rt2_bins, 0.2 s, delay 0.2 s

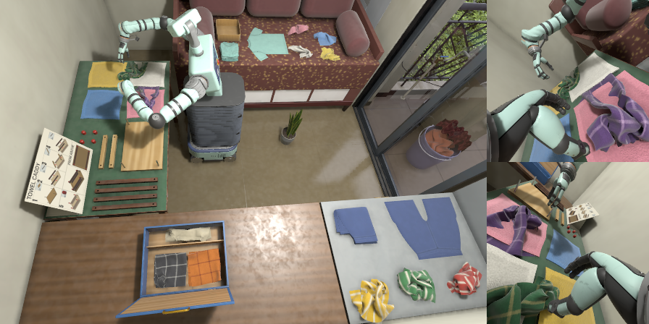R 599 -188 154, 4 7 -100, 44 89 8, 52, tips 13 7 104, 18 72 106, 3 72 105. L 516 124 157, 1 -6 -100, -25 97 -6, 62, tips 12 -2 104, 18 -77 105, 4 -77 105. Base. Camera 25 1368 1580, -12 -45 -89, -99 8 9

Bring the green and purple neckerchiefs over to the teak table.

0 130 129 122 127 128 141 90 128 128 128 128 128 128 128 128 128 129 128 120 129 128 128 60 128 128 128 128 128 128 128 128 128 128 128 128
